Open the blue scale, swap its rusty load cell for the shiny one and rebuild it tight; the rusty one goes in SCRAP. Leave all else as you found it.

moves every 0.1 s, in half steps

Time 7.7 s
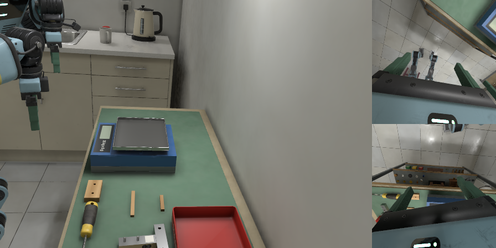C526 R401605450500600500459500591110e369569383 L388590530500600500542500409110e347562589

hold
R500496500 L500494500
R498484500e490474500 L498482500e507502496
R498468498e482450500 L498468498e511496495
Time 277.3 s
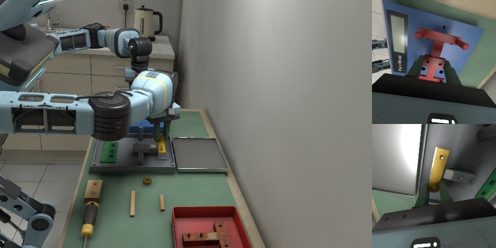C526 R489636491500600501417500445024e461581419 L462623548500600500599500513050e405572600

R500498500498570502500
R500498500500526502512
hold
hold
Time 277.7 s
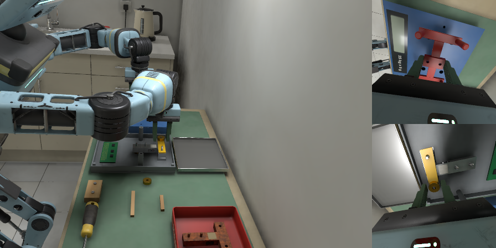C526 R490635491500600501401500484036e461581419 L462623548500600500599500513050e405572600

hold
R500502500500492500500
R500502498500450500500
R500502498500406500500
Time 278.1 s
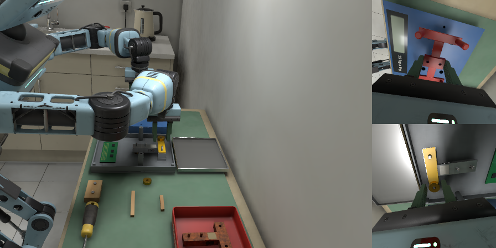C526 R489636491499600500405500469036e461581419 L462623548500600500599500513050e405572600

R500500500500386498500
R500500502500380498500
R500500500502380500500
R500500500502380500500
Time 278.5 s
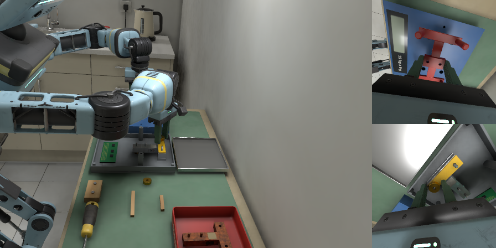C526 R490636491499600500462500408036e461581419 L462623548500600500599500513050e405572600

R500498500502380498500
R500498500500380498500
R500500500500380498500
R500500500500380500500
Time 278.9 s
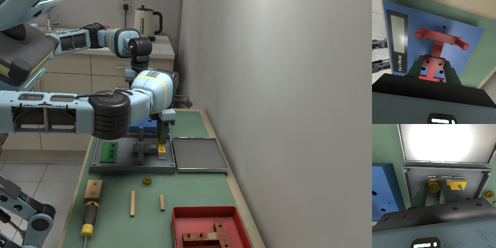C526 R489636491500600500548500412036e461580419 L462623548500600500599500513050e405572600

R500500500502380500500
R500500500502380500500
R500500500502382498500
R500500500500382498500
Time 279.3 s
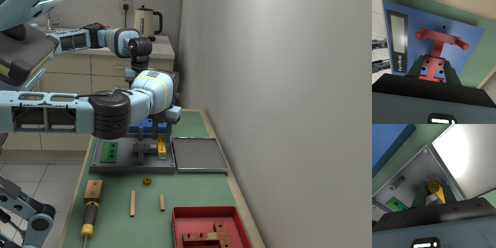C526 R489636491499600500598501482036e461580419 L462623548500600500599500513050e405572600

R500500500500380498500
R500500500500380500500
R500500498502380500500
R500500500502380500500
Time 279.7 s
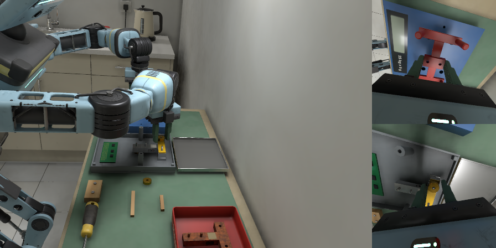C526 R490636491500600500583500556036e461580419 L462623548500600500599500513050e405572600

R500500500500380500500
R500500500500382498500
R500500500502380498500
R500500500502380500500
